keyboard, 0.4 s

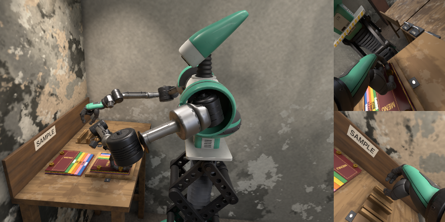R -414 502 1108, -33 94 -5, -93 -34 -13, 21, tips 15 29 125, 24 65 125, 6 65 125, -10 40 66, -21 39 60. L -174 611 833, -1 100 0, -99 -1 10, 10, tips 19 -29 107, 19 -63 108, 7 -45 62, -10 -42 56, -22 -42 50. Base. Camera 1500, 2 35 94, 100 -6 0

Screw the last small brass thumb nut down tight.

L> a2 f1 q44 z3 thumb -1 0 0 index -1 -2 0 middle 0 1 6 ring 0 2 5 little -1 1 3
